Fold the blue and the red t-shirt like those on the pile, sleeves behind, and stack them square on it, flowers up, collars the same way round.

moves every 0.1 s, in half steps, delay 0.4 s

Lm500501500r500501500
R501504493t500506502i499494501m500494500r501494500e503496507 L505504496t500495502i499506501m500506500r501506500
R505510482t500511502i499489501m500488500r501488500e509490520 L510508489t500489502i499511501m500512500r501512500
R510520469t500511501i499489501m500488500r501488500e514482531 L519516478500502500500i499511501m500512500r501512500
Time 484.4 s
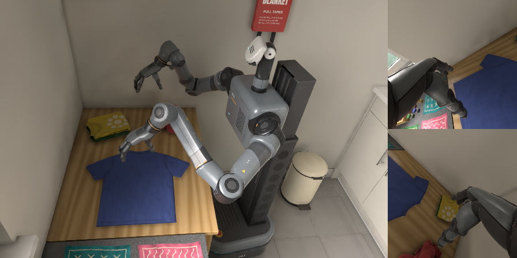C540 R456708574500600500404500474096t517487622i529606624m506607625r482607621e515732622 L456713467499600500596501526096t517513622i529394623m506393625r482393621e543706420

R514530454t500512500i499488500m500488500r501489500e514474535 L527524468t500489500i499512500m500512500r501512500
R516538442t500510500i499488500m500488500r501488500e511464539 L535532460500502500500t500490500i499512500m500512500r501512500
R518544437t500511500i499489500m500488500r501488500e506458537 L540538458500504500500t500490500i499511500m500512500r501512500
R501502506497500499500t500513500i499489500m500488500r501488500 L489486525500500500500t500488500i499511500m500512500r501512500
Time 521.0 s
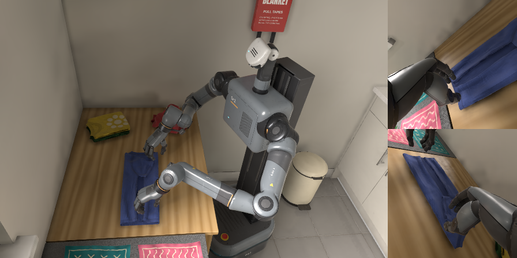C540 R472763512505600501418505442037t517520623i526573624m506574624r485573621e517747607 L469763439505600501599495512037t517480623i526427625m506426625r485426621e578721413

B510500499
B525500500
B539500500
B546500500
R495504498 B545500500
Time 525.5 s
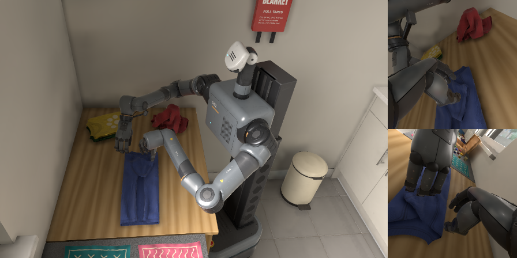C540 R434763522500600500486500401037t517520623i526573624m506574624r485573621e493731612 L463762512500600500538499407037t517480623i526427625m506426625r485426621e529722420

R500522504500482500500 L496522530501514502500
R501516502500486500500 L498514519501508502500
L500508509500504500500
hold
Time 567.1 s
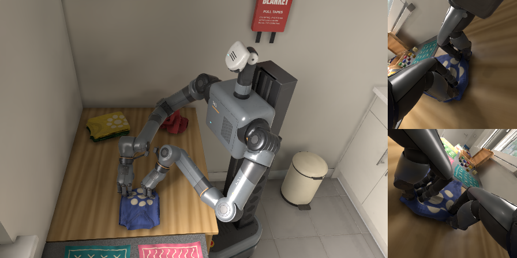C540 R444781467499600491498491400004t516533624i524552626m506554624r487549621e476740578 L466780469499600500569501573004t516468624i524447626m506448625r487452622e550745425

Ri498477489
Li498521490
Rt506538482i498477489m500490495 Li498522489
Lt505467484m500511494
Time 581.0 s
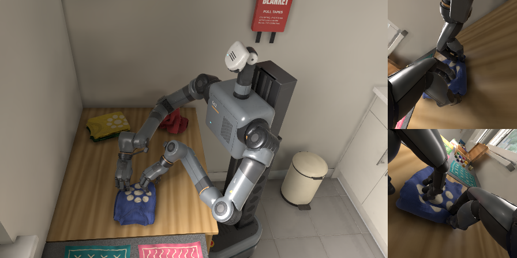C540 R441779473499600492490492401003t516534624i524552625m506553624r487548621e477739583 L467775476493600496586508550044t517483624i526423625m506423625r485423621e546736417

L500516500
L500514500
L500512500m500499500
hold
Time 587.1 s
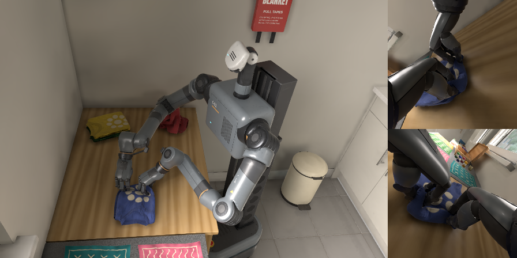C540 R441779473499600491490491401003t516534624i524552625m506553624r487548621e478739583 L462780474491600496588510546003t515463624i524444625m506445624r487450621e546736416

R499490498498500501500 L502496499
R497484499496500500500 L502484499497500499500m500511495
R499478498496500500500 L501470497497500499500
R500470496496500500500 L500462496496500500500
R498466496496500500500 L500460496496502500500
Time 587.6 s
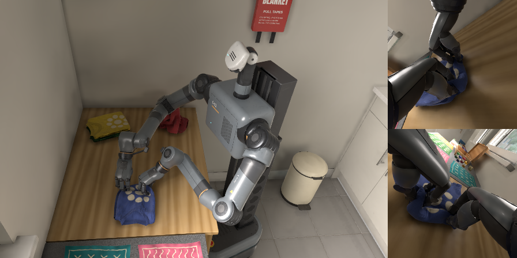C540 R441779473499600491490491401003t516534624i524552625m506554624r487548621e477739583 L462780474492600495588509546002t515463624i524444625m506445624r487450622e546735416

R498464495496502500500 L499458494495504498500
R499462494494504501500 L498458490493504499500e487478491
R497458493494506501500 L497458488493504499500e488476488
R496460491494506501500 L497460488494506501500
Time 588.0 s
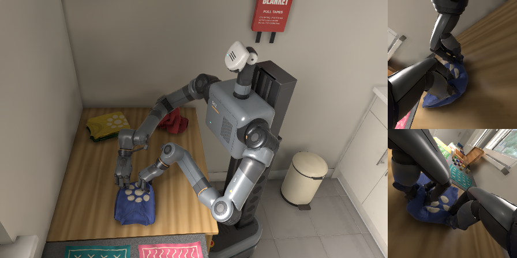C540 R441773472500599488490488401003t516534624i524552625m506554624r487548621e477739584 L462774473492599493589510545002t515462624i524444625m506444625r487450622e545734416

R495458489493506499500 L496460486494506501500
R495458489493504499500 L495460485493504499500
R495458489494504501500 L495460485495504498500
R496460491496506500500 L493462485496506500500
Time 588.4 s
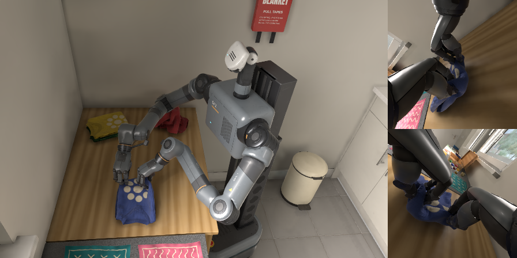C540 R440765471499599484487484402003t516534624i524552625m506554624r487548621e476738584 L462764471493599488590512542002t515462624i524444625m506444625r487450622e543730414

R493460490496506500500 L493462485494508501500
R492462488494508501500 L494462481494508501500
R492464488494508501500t506537483 L493464479496508500500e500474485
R492464488494508501500 L491462480494508501500e499472483
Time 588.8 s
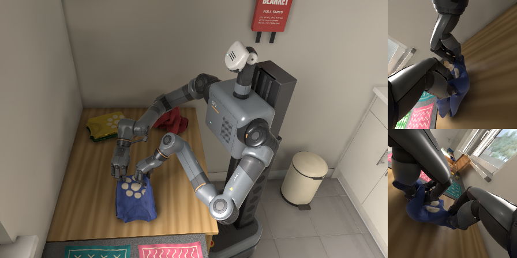C540 R439756468499598479483479404003t515534624i524552625m506554624r487548621e475737583 L461756467492598484592513538002t515462624i524444625m506444625r487450622e542726412

R490462487494510501500 L490462478494508501500e500474485
R489462485496510500500 L488464479496508500500e502476486
R487464486496508502500 L486464480496508500500
R486466489495508502500 L485466481494510501500
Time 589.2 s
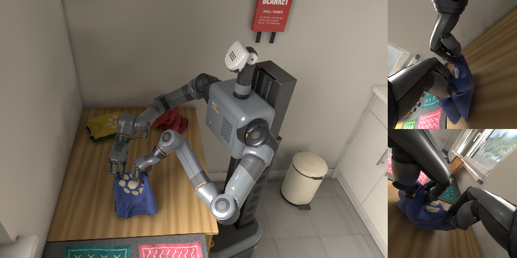C540 R438747465497597475478475406002t515534624i524552625m506554625r487548621e473736581 L459747463491598481594515531002t516462624i524444625m506444625r487450621e542722409

R484468490494510501500 L483466481494510501500
R482468490494510501500 L481468487496508502500
R481470493496508502500 L480470489496508502500i498521490
R480472496497508503500 L479472492496508502500
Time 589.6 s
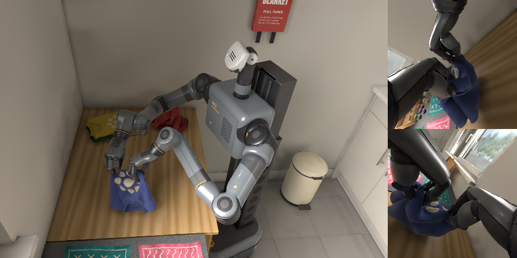C540 R435739462495596472472471408002t515534624i524552625m506554625r487548621e471735577 L456739458489597477595516525002t516462624i524444625m506444625r487450621e542716406

R479472497497508503500 L475474494497508503500
R476474500497508503500 L472474495498508505500
R472476502497506503500 L470476496498508505500
R469478503498506505500 L468476497498508505500
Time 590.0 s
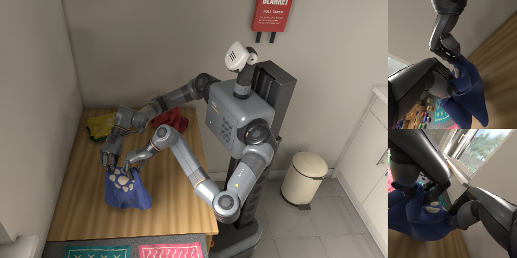C540 R431732460492595469466468412002t515534624i524552625m506554625r487548621e470734574 L452732455487596475597518518002t516462624i524444625m506444625r487450621e541712404

R467478504498508505500 L466476498497508503500
R466478507497508503500 L464478499497506503500
R464478508497508503500 L461480502498506505500e485484505
R462480508498508505500 L461482502498508505500
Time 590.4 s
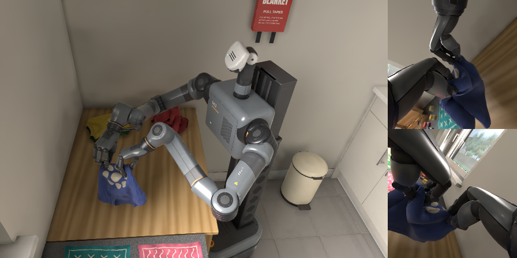C540 R425727460488594467462465414002t515534624i524552625m506554625r487548621e468732572 L445727454482595474597521511002t516462624i524444625m506444625r487451621e539709405

R465484509498506505500 L464484503497506503500
R471488509497506503500 L470488502499506503500
R479492507 L477492504499504503500
R486494504 L486494502499502503500
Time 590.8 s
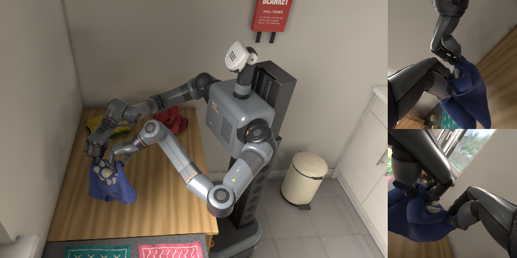C540 R417722461483593467458462417002t515534624i524552625m506554625r487548621e466729571 L437722454478594473597524506002t516462624i524444625m506444625r487451621e535706406

hold
hold
hold
hold
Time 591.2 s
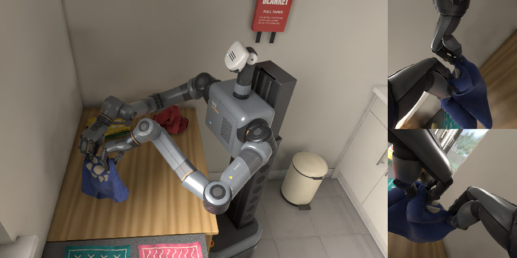C540 R411720463480592466456461419002t514534624i524552625m506554625r487548621e465728571 L431720455475593473597526502002t516462624i524444625m506444625r487451621e532704408

hold
hold
hold
hold
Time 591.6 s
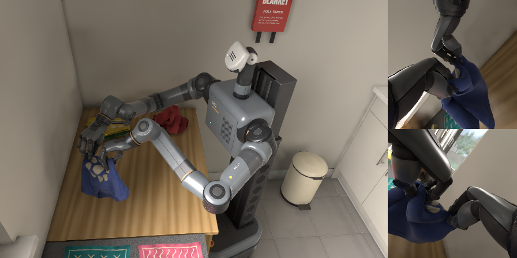C540 R411719463480592466456461419002t514534624i524552625m506554625r487548621e465728571 L430720455475593473596527502002t516462624i524444625m506444625r487451621e532704408

hold
hold
hold
hold
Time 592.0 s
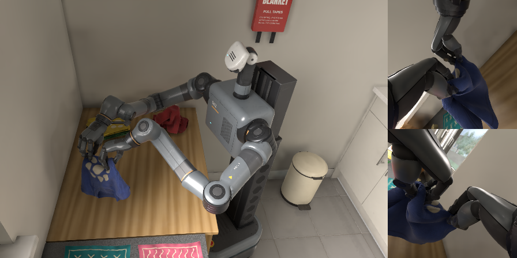C540 R411720463480592466456461419002t514534624i524552625m506554625r487548621e465728571 L430720455475593473596527502002t516462624i524444625m506444625r487451621e532704408

hold
hold
hold
Re511520482
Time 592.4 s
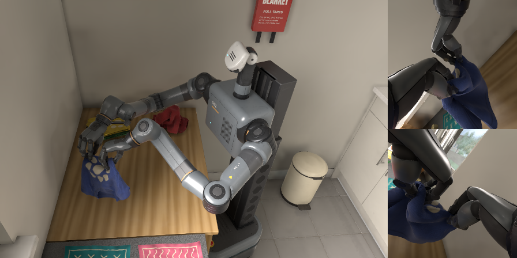C540 R411720463480592466456461419002t514534624i524552625m506554625r487548621e465728571 L431720455475593473596527502002t516462624i524444625m506444625r487451621e532704408

Re520538462
Re525542453
Re527536453
R500500500e529534452
Re519522465
hold
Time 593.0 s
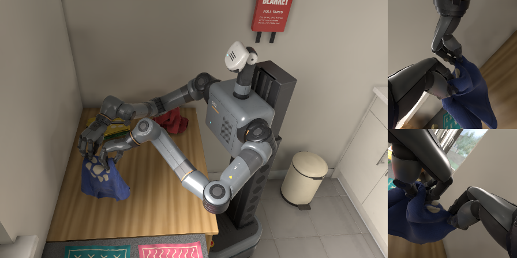C540 R411719463480592466456460419002t514534624i524552625m506554625r487548621e467732567 L431720455475593473596527502002t516462624i524444625m506444625r487451621e532704408

hold
hold
hold
R500500500
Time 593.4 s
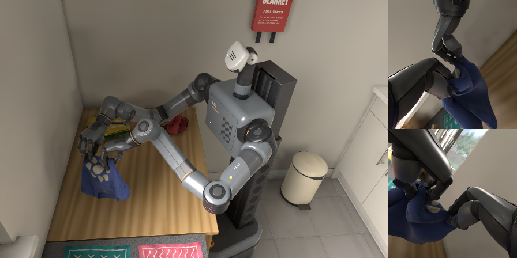C540 R411719463480592466456460419002t514534624i524552625m506554625r487548621e472738557 L431720455475593473596527502002t516462624i524444625m506444625r487451621e532704408

B500500495
B500500485
B500500470
R500500504 L498498505 B500500457
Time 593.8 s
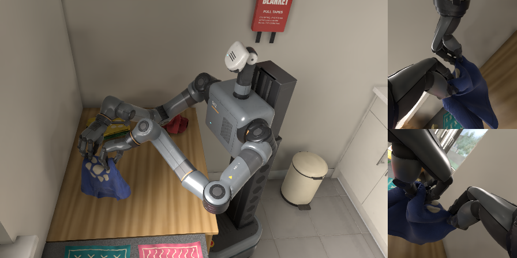C540 R411719463480592466456460419002t514534624i524552625m506554625r487548621e472738557 L431720455475593473596527502002t516462624i524444625m506444625r487451621e532704408

R499500507500502500500 B500500447
B500500438
R501498502 L501500502 B500500431
L501500502500502500500 B500500427
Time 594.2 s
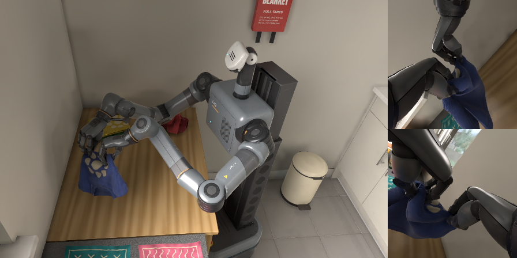C540 R408720472478592468452461422002t514534624i524552625m506554625r487549621e474738561 L427720463473593475596527496002t516462624i524444625m506444625r487451621e527704410

B500500425
B500500423
B500500425
B500500430
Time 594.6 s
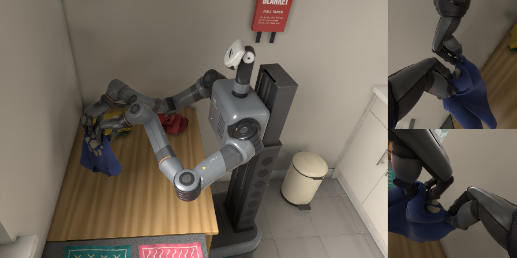C540 R401720505472592473437461433002t514534624i524552625m506554625r487549621e483739578 L418720492469593480594527478002t516462624i524444625m506444625r487451621e507704420

B500500437
B500500445
B500500455
L501500497 B500500467
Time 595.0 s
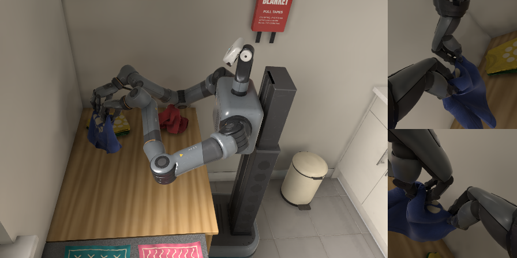C540 R401720544466592480423461449002t513535624i524552625m506555625r487549622e498738597 L415720528465593488586526457002t517462624i524443625m506444625r487451621e486704437

R500500496 L500500496 B500500480
B500500492
L499498494
hold
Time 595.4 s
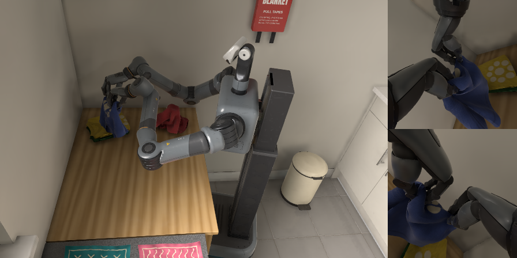C540 R407719570463592485416461462002t513535624i524552625m506555625r487549622e512738608 L418720552464593493578526444002t517462624i524443625m506444625r487451621e472704453

hold
R500500500 L501500502
L501500502500498500500
hold
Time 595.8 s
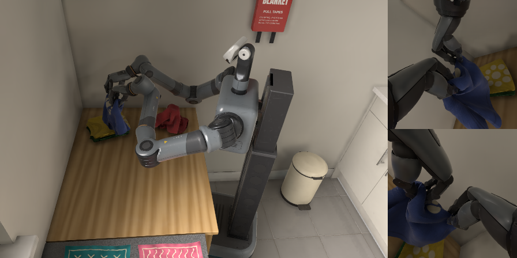C540 R408720574463592486415461464002t513535624i524552625m506555625r487549622e515739610 L419720555464593494577527442001t517462624i524443625m506444625r487451621e470704456

R500498500
hold
hold
hold
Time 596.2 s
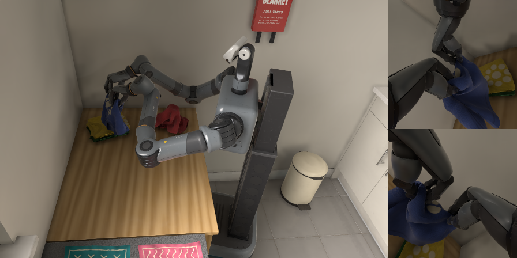C540 R408720573463592486415461464002t513535624i524552625m506555625r487549622e515739610 L419720555464593494577527442001t517462624i524443625m506444625r487451621e470704456

hold
hold
hold
hold
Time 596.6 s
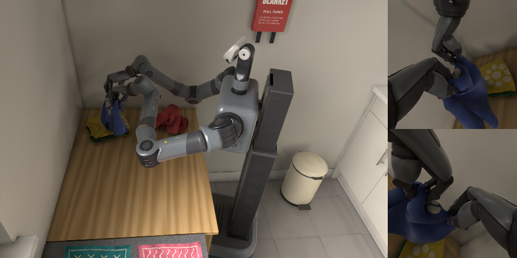C540 R408719573463592486415461464002t513535624i524552625m506555625r487549622e515738610 L419720555464593494577527443001t517462624i524443625m506444625r487451621e470704456

hold
hold
hold
hold
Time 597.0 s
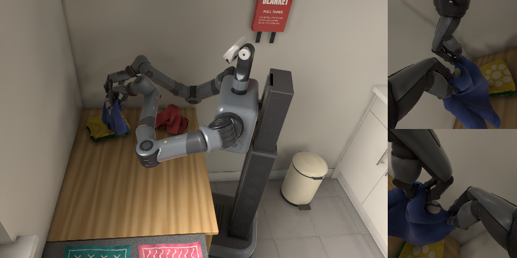C540 R408719574463592486415461464002t513535624i524552625m506555625r487549622e515738610 L419720555464593494577527442001t517462624i524443625m506444625r487451621e470704456

hold
hold
hold
hold
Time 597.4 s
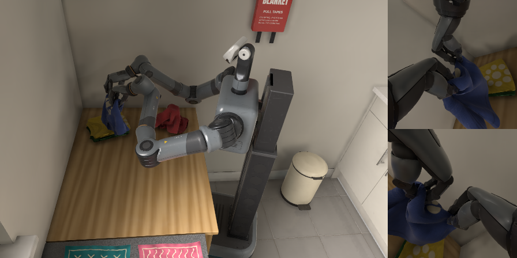C540 R408720574463592486415461464002t513535624i524552625m506555625r487549622e515738610 L419720555464593494577527442001t517462624i524443625m506444625r487451621e470704456

hold
hold
hold
hold
